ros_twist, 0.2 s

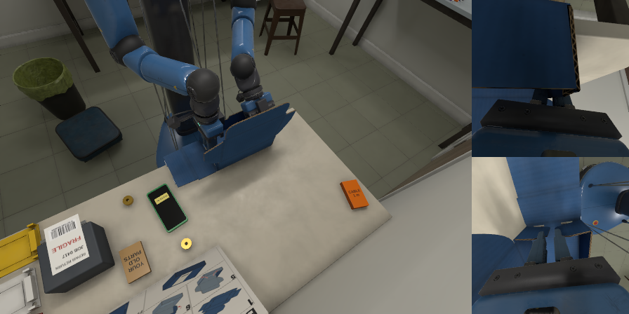R 423 -103 866, 7 0 -100, -100 -1 -7, 19. L 456 101 841, 71 9 -70, 1 99 14, 15. Base. Camera 773 -260 1453, -40 30 -87, 51 86 6

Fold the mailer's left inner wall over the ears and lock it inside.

right_twist: {linear: {x: -0.002, y: -0.017, z: 0.099}, angular: {x: 0.07, y: -0.26, z: -0.21}}
right_gripper: {position: 0.022}
left_twist: {linear: {x: 0.003, y: 0.002, z: 0.001}, angular: {x: 0.00, y: 0.00, z: 0.00}}
left_gripper: {position: 0.013}
cmd_vel: {linear: {x: 0.000, y: 0.000}, angular: {z: 0.00}}
